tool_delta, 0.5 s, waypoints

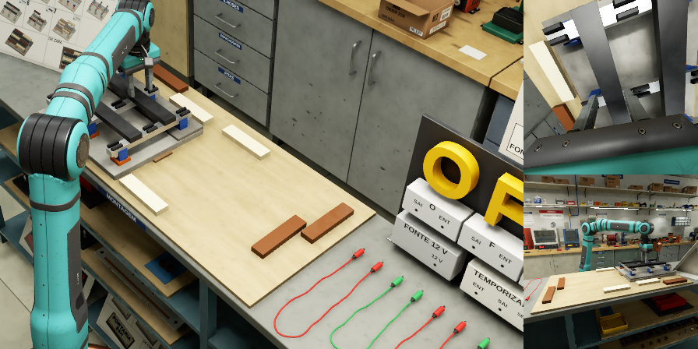R -272 1138 1626, 0 100 0, -76 0 -65, 46. Camera 2119, 3 66 75, 100 -5 0

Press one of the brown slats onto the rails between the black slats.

R633472489500501534506
